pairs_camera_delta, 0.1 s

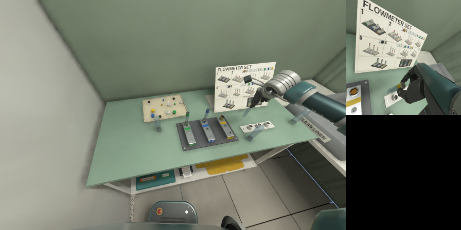R 423 -57 612, 1 64 77, 56 -64 53, 4, tips 15 33 124, 16 60 125, 7 44 64, -10 41 57, -22 41 52. Base. Camera 1477, 0 -64 -77

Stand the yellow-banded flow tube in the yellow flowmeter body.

position x=-51 y=-11 z=-1 rotation rx=-0.2 ry=-0.1 rz=+0.0 grip=-4 thumb thumb_x=+1 thumb_y=+12 thumb_z=-4 index index_x=+2 index_y=-13 index_z=-5 middle middle_x=+0 middle_y=+1 middle_z=-1 ring ring_x=+0 ring_y=+0 ring_z=-1 little little_x=+1 little_y=+0 little_z=+0 | base forward=+0 left=+0 turn_left=+0.0
